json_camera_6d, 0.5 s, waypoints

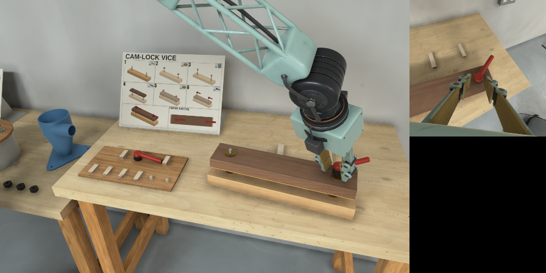R 338 79 817, 40 53 75, 67 39 -64, 44. Camera 1490, -4 -84 -55
{"arm": {"position": [0.338, 0.079, 0.817], "rotation": [0.625, -0.755, 0.197, 0.667, 0.386, -0.637], "gripper": 0.044}}

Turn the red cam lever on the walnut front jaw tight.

{"arm": {"position": [0.285, 0.083, 0.814], "rotation": [0.672, -0.674, 0.306, 0.649, 0.338, -0.681], "gripper": 0.004}}
